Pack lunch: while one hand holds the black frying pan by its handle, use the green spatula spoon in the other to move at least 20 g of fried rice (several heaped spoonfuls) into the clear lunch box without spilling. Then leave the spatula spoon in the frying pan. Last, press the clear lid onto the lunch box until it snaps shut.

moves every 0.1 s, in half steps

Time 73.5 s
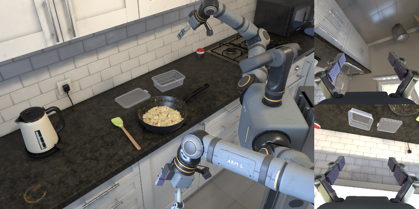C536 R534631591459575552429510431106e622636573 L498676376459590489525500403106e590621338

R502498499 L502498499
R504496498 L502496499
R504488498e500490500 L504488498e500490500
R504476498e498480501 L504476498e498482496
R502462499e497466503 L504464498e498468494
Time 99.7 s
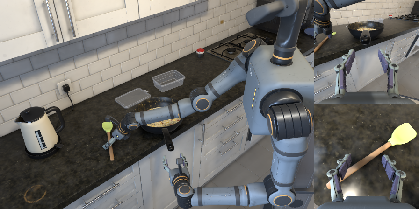C536 R431738509441576525539500592080e543671499 L510722461486516598599500514062e598697397

R504508500
R504508500
R504508500
R503506501
R504506498
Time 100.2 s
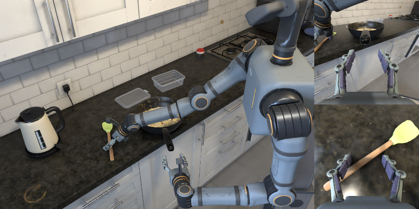C536 R431740509441576525539500592080e542669500 L510722461486516598599500514062e598697397

R504496500
hold
hold
hold
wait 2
R507494501500502500500
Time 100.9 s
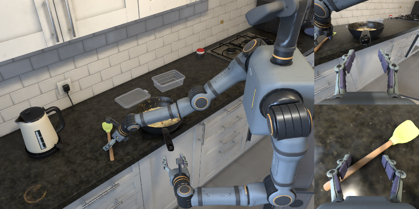C536 R431740509441576525539500592080e542669500 L510722461486516598599500514062e598697397

R510492504500504500488
R519492510500510500500
R528492515499514498474
R534494519499518498500
R537494522498520496500
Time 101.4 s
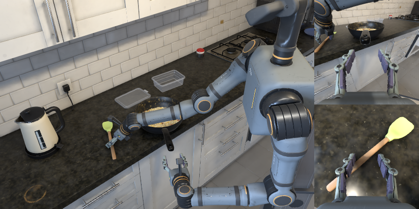C536 R435739511444577529546500589054e546674499 L510722461486516598599500514062e598697397

R536496524499522498500
R536494524499522498488
R536496524499522498500
R536494524498520496500
R536494524498520496500
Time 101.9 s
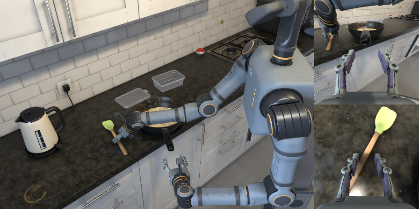C536 R443739516450579537560500580042e551678498 L510722461486516598599500514062e598697397

R533496523498520496500
R527496519499518498500
R521498515500512500500
R515498509500506500500
hold
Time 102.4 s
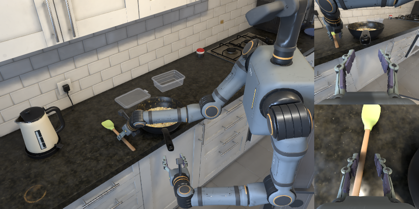C536 R448738520456580541569500573043e554681498 L510722461486516598599500514062e598697397

hold
hold
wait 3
R500498500
hold
hold
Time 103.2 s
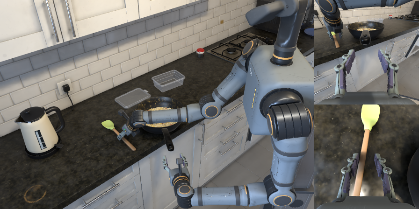C536 R448738520456580542569500573043e554681498 L510722461486516598599500514062e598697397

hold
R494496500500508500500
R486496502500516500500
R479494502500522500500
R481496501499522498500
R489494500
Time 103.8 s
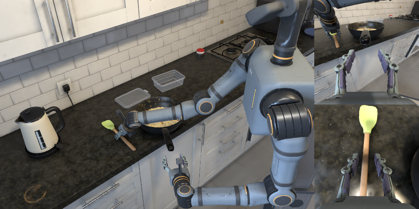C536 R445738521461580546576500566042e546674499 L510722461486516598599500515062e598697397

hold
hold
R504496500
hold
hold
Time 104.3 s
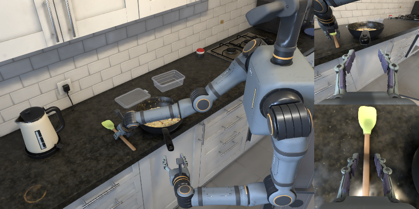C536 R444738521463580547578500562042e544671499 L510722461486516598599500514062e598697397

R500502500
R503506501
R503508501
R504508500
R504496500
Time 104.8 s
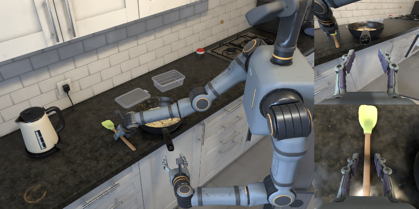C536 R443739521463580547578500562042e543670499 L510722461486516598599500514062e598697397

hold
hold
hold
hold
hold
R504498500500500500460
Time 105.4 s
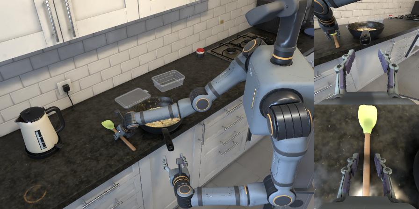C536 R444739521463580547578499562042e543671499 L510722461486516598599500514062e598697397

R503498501501500502460
R502498499501500502460
R503498501500502500460
R504498500
R504498500500500500500
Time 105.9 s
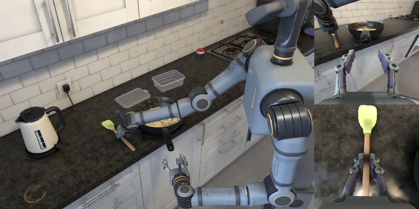C536 R444739521463580547579500562015e543670499 L510722461486516598599500514062e598697397

hold
hold
hold
hold
R503496501 L502496499
R503486501e496484502 L502486499e496488500
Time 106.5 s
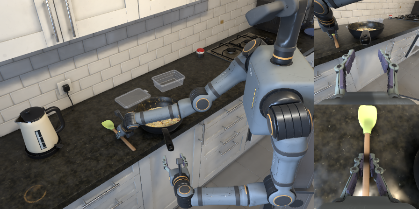C536 R444739521463580547578500562015e543671499 L510722461486516598599500514062e598697397

R503468501e496466502 L502470499e496472500
R503448501e496452502 L503452501e496456502
R504440500e498446501 L503444501e496450502
R504444500e496446502 L503446501e496450502
R504458498e494448502 L502460499e496456500
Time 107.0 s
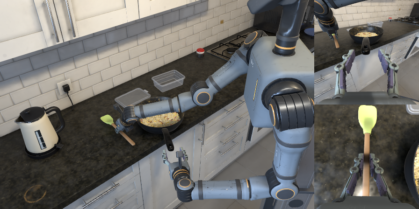C536 R444729521463580547578500562015e544663499 L510712461486516598599500514062e598688397

R502476499e493464503 L502478499
hold
hold
hold
hold
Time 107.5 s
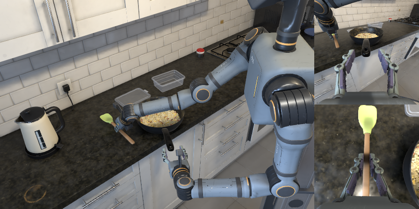C536 R443727521463580547578500562015e543659499 L510710461486516598599500514062e598685397

R507494501 L503498501
R519488510497498497500 L501502508
R535478522495494493500 L499508518
R562464540490488487500 L496514532
R586450551487484484500 L495520541
